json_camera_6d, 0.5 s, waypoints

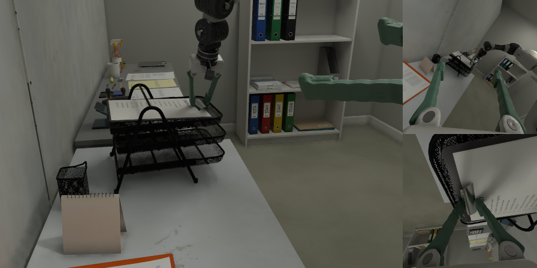R -6 -109 1216, -14 76 64, -96 5 -27, 29. L 180 -91 445, -47 -25 85, 79 -55 28, 124. Camera 561, -1 -93 -36
{"right": {"position": [-0.006, -0.109, 1.216], "rotation": [0.234, 0.652, -0.721, -0.962, 0.047, -0.270], "gripper": 0.029}, "left": {"position": [0.180, -0.091, 0.445], "rotation": [-0.392, -0.799, -0.456, 0.791, -0.545, 0.276], "gripper": 0.124}}

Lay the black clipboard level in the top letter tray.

{"right": {"position": [0.001, -0.100, 1.221], "rotation": [0.226, 0.652, -0.724, -0.961, 0.025, -0.277], "gripper": 0.000}, "left": {"position": [0.180, -0.091, 0.445], "rotation": [-0.392, -0.799, -0.456, 0.791, -0.545, 0.276], "gripper": 0.124}}
